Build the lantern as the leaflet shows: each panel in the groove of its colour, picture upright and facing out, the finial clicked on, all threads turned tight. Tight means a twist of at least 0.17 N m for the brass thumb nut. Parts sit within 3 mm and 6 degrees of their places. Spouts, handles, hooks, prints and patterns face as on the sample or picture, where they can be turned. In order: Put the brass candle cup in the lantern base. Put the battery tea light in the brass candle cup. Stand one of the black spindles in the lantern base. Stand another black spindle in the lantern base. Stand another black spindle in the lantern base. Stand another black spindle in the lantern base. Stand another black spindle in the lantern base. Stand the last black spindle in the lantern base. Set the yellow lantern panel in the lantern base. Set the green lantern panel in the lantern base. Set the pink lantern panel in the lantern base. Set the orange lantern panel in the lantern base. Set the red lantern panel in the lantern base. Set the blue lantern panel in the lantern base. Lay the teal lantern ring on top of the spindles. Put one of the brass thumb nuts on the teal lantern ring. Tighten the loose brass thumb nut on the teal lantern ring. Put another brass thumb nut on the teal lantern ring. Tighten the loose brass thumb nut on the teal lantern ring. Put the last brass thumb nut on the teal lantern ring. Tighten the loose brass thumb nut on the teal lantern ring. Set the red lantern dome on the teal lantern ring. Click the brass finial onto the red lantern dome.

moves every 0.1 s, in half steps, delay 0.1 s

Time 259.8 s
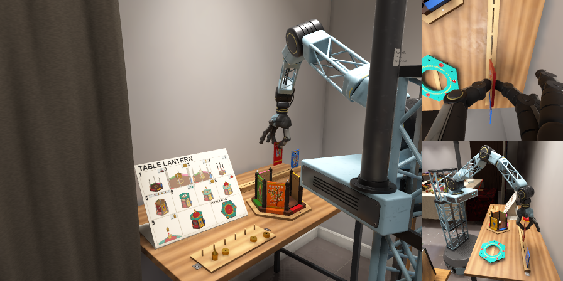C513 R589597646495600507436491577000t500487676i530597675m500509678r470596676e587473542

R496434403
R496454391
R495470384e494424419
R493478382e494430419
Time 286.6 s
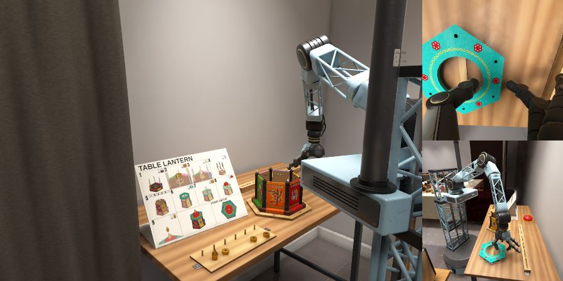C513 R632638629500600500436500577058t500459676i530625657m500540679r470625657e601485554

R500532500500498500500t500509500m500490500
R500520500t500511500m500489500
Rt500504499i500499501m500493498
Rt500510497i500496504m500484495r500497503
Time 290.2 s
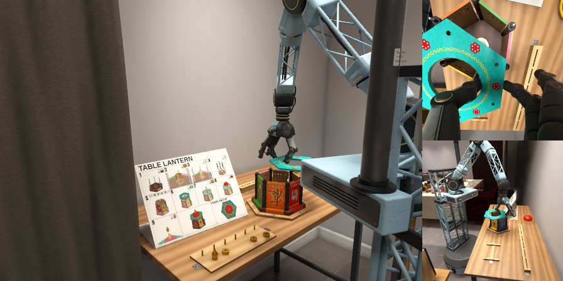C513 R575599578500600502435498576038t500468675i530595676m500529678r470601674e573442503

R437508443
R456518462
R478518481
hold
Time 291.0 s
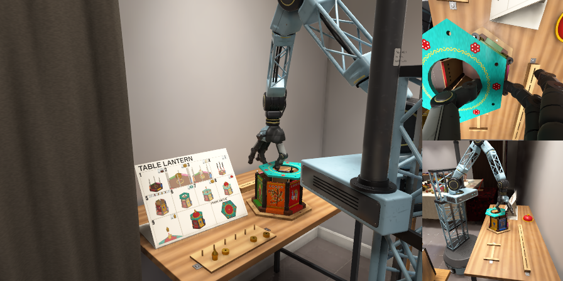C513 R563602567499600502436498576038t500468675i530595676m500529678r470601674e567441496

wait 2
R491502509498500500500
R483504520
R476508529496500498500
R476508531496500498500
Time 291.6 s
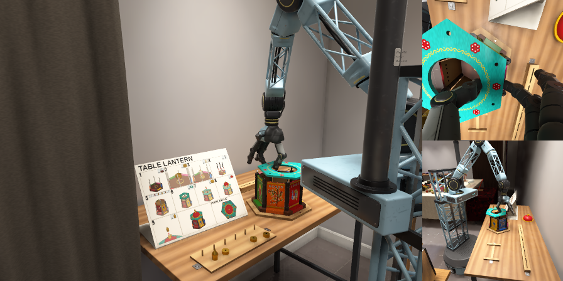C513 R561603569499600501436499576038t500468675i530595676m500529678r470601674e566442497

R481512524
R490512515
R497508506
hold
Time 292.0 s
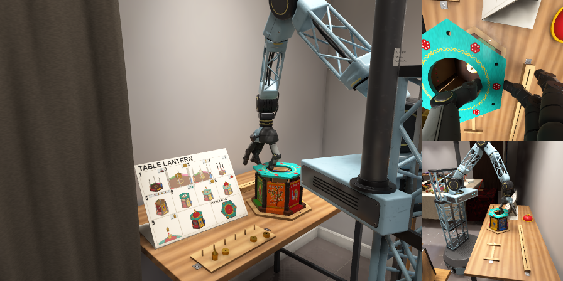C513 R558605574500600499436501576038t500468675i530595676m500529678r470601674e563447501

R500498500
hold
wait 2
R502502500
R502504500
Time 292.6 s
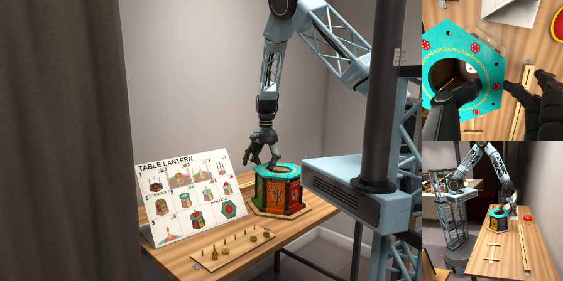C513 R557606574500600500436500576038t500468675i530595676m500529678r470601674e563447501

R502508500
R500510500
R500512500
R500512500
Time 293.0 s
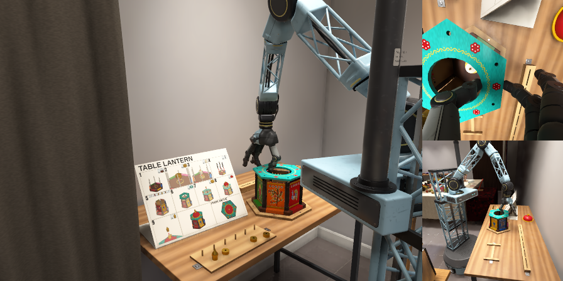C513 R557607574500600500436500576038t500468675i530595676m500529678r470601674e562447502

R502512498
R500512498
R500510500
R500510500
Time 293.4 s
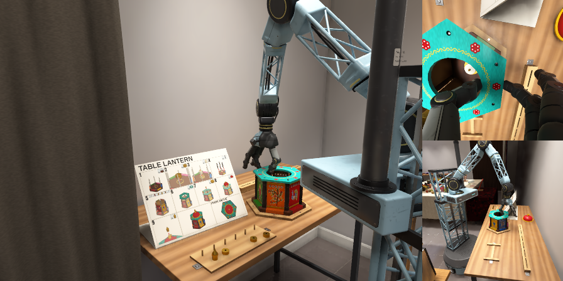C513 R558610574500600500436500576038t500468675i530595676m500529678r470601674e562449503

hold
R500498500
hold
hold
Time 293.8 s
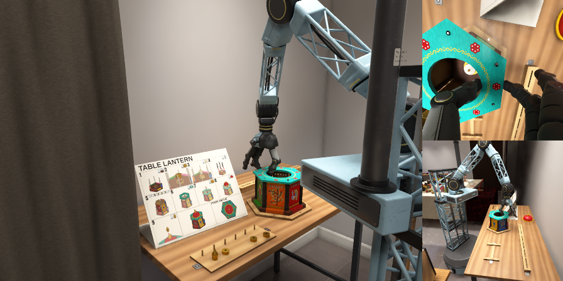C513 R558611574500600500436500576038t500468675i530595676m500529678r470601674e562449504

hold
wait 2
R500500498t500522493m500468488r500506497
R500502500t500510498m500485496r500503498
Rt500499500m500499500r500499500
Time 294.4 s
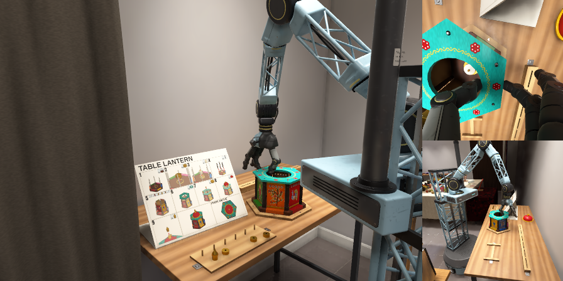C513 R557611574500600500436500576038t500468675i530595676m500529678r470604673e562449504

R502502500m500501500r500496502
Rt500499500r500495503
Rr500497502
Rt500498500i500505497m500502500r500502499
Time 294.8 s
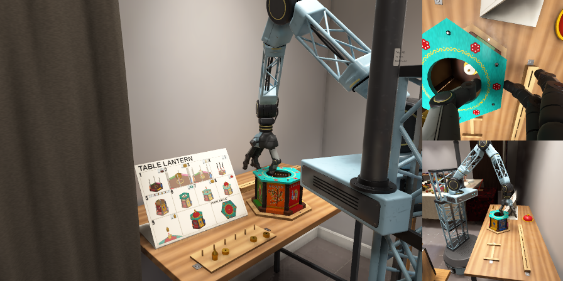C513 R558611574500600500436500576043t500466675i530595676m500532678r470600675e562449504

Rt500494500i500510495m500506500r500508495
R500500500t500491500i500519489m500509500r500515491
Rt500494500i500519488m500506500r500513491
R500498500t500497500i500517488r500513491
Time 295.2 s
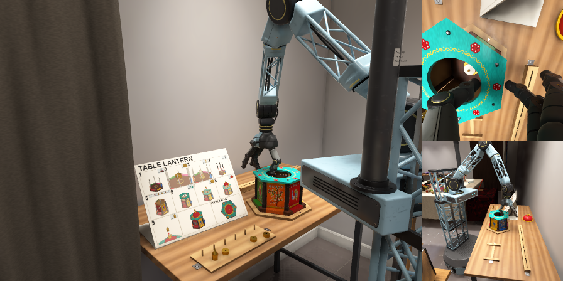C513 R558611574500600500436501576054t500460676i530608669m500538678r470609669e562450504

R500486500i500511492r500512490
R500468500i500507495r500510492
R500458500i500504497
R500456498t500501500i500502498m500499500
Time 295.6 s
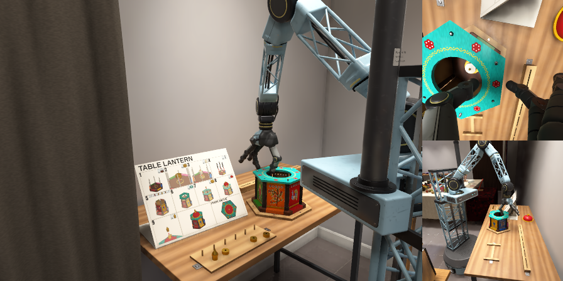C513 R558607574500600500436500576057t500459676i530623659m500539678r470623659e562448503

R499454490500498500500t500504500m500496500r500501499
R497448475500496500500t500507500i500501499m500492500
R491456444500494500500t500504500m500495500
R485470415500490500500t500504500m500495500e512460435
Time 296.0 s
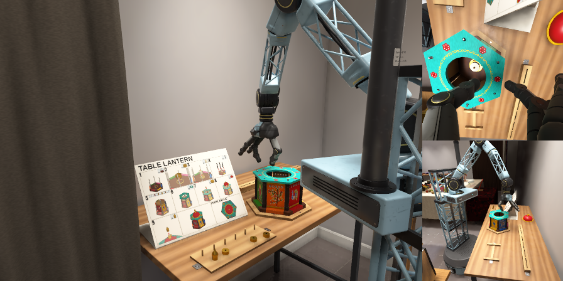C513 R557597571500600500434500575049t500463676i530624657m500535678r470624658e566442496

R481492395498488500500t500504500m500495500e508466435
R481510385498486500500t500504500m500496500
R481522385500486498500t500501500m500499500
R481524385500486498500t500507499i500497503m500489497r500499500
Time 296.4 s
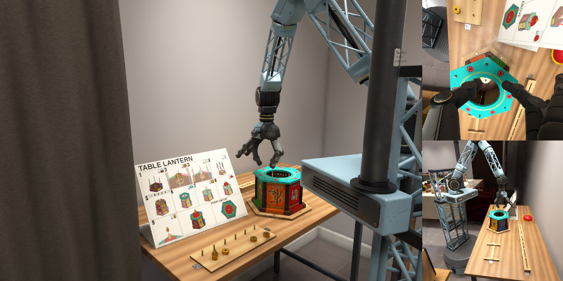C513 R554597550500600500428500569040t500466676i530625657m500530678r470623659e568435484

R481524383500486500500t500502500i500501500m500499500r500502498
R481526383498486500500t500504500i500499501m500494499r500502498
R483526385498486500500t500500501i500501499m500505502r500505496
R481526385498486500500r500505496e491492461
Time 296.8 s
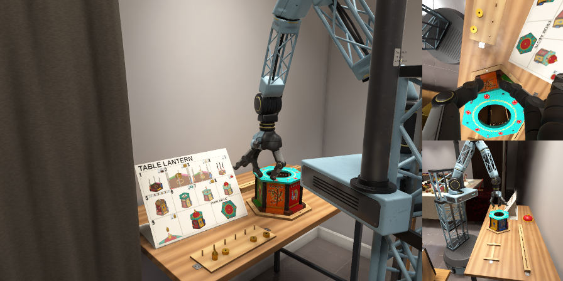C513 R550602526500600500422500562032t500470675i530623658m500525677r470621660e569431475

R481530385500486502500m500504501e486498466
R482538389500486502500t500499500r500501499e481504475
R483556399500488500500r500501499e467518502
R485572413498490500500e456534531
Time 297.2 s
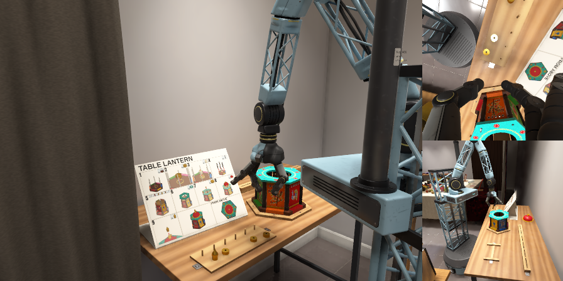C513 R547609504500600501416499554036t500469676i530623659m500529678r470624658e567431468

R490584436498494500500e449548564
R493586463498496502500e454558593
R496576481
R499560494
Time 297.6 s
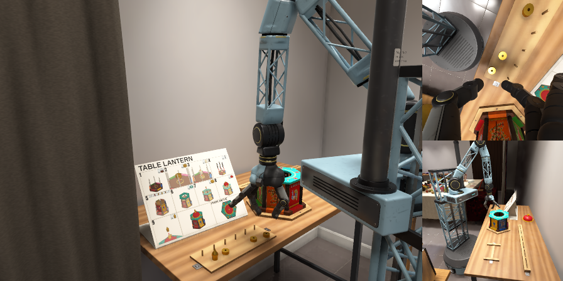C513 R544625492501600501414500550037t500469676i530623659m500529678r470623658e556440477

R500538500
R500518502
hold
hold
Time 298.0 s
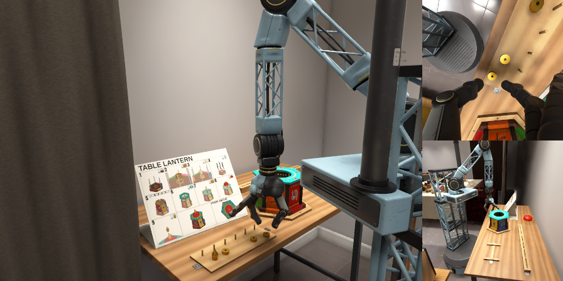C513 R544632492500600500414500550037t500469676i530623659m500529678r470623658e553447490

hold
hold
hold
hold
R500512500
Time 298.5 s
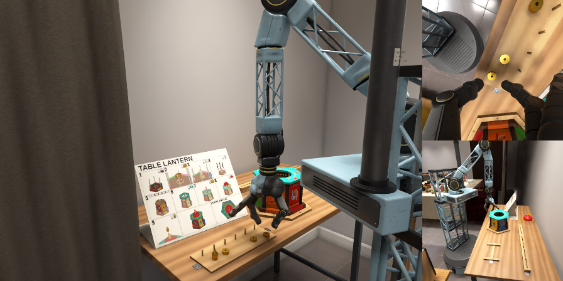C513 R544632492500600500414500551037t500469676i530623659m500529678r470623658e553447490

R500524498500498500500
R502536498
R502538498t500502500m500498500r500501499
R502536500t500505500m500494500
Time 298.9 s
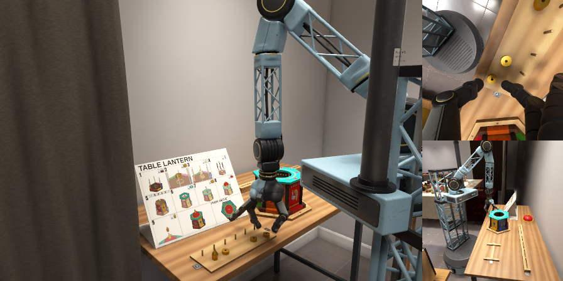C513 R544637491500600500413500550037t500469676i530623659m500529678r470623658e552451495

R500530500t500509500m500491500
Rt500511500m500489500r500502498
R500506498t500502500m500497499r500502498
Rt500504498i500499500m500493497r500499500
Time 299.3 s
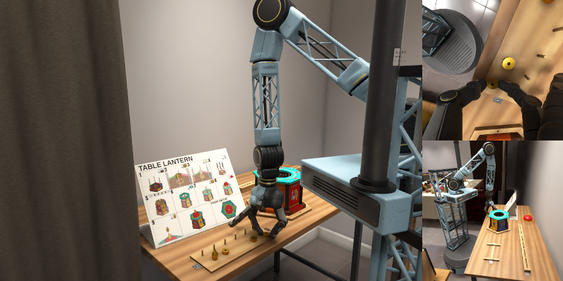C513 R544642491500600500413500550021t500476676i530623659m500521679r470622659e550458502

Rt500506497i500495504m500489495r500496504
Rt500507497i500492507m500488496r500493506
Rt500507498i500493506m500490497r500493506
Ri500494504r500493505
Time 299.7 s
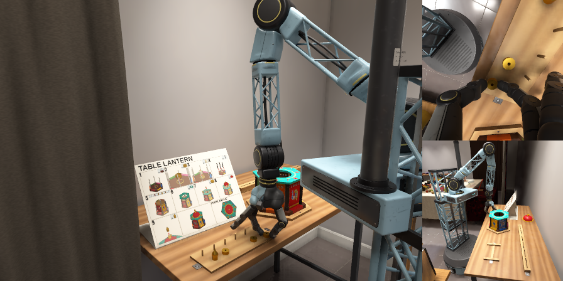C513 R544642491500600500413500550019t500477675i530615665m500519677r470617664e550458503

Rr500494505
Ri500497502
hold
Rr500498501
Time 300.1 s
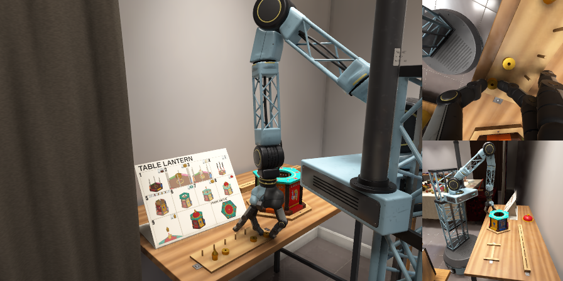C513 R544642491500600500413500550019t500477675i530605672m500519677r470609670e550458503

R500492500i500503498r500496503
R500480500
R500468500502496500500
R502460500500488500500r500501499
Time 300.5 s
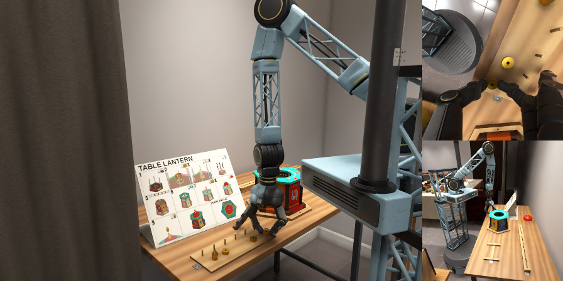C513 R544640491500600500413500550019t500477675i530605672m500519677r470606672e551456501

R500446500500478498500
R500424500500470498500
R500404500500460500500
R505394507500454500500
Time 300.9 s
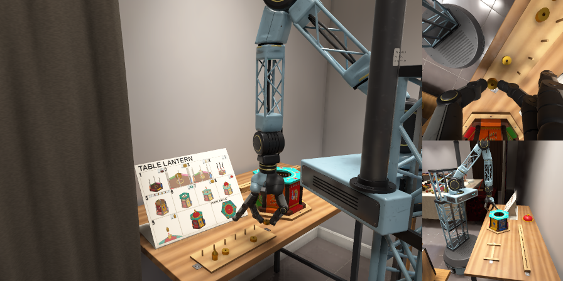C513 R544627491500600500406500535019t500477675i530605672m500519677r470603674e554445487

R513394522500448500500
R521398539502440498500
R535412561502436498500
R544438580500440498500
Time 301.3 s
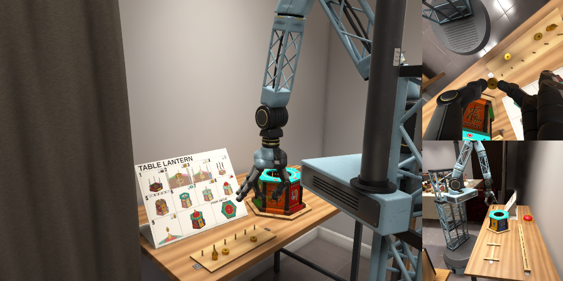C513 R547607497499600500400499497019t500477675i530606672m500519677r470602674e570429468

R549464591500446498500e553486529
R547484591500454498500
R545492586500458498500
R547496587502460498500
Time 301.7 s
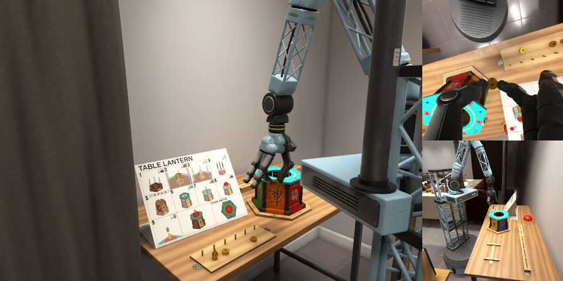C513 R556599514499600500408499462019t500477675i530606672m500519677r470602674e582425472

R549498589502460500500
R549498589502460500500
R551496591500458500500
R551496593500456498500
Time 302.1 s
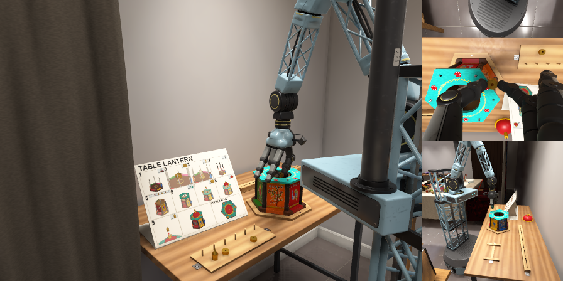C513 R566599531499600500422499437019t500477675i530606672m500519677r470602674e589426484

R552496597502456498500
R554496600502454500500e532516552
R557496604502452500500
R559498606502450500500
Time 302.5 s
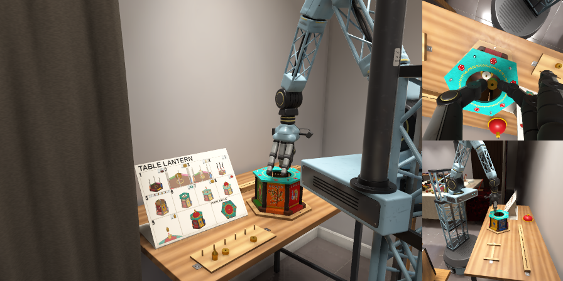C513 R576598551499600499446499416019t500477675i530606672m500519677r470602674e596429495

R554502600502452500500
R547506587500456500500
R534510565502466500500
R521516541502474500500
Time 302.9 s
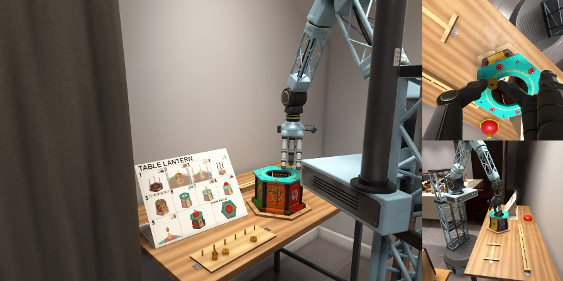C513 R586599570499600499476499403019t500477675i530606672m500519677r470602674e604433507

R510516517502486498500
R503508506
R500500500502500500500
hold
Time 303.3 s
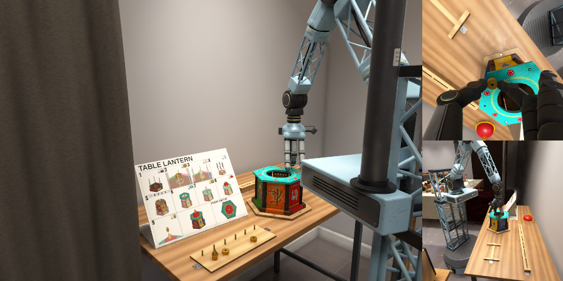C513 R588601574500600500485500401019t500477675i530606672m500519677r470602674e606436512

R500500498500500500500
R500500500
hold
hold
